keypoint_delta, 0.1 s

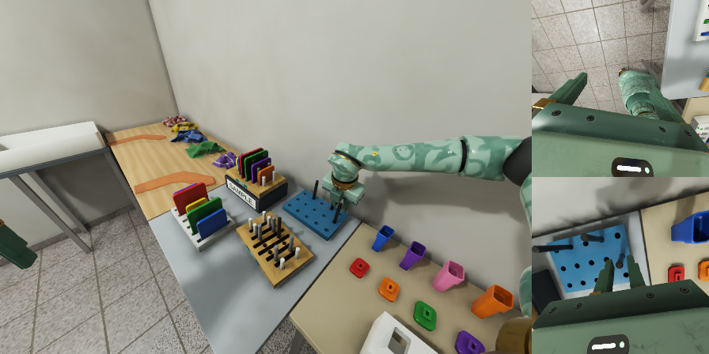R 250 420 431, 22 95 20, 68 0 -73, 24. L -411 248 121, 0 100 -1, 93 0 38, 110. Base. Head -22 35. Camera 531, 0 58 82, 100 0 0

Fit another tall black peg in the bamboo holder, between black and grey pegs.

R500500501516499482484499516 L500500500 B500500500 E499500
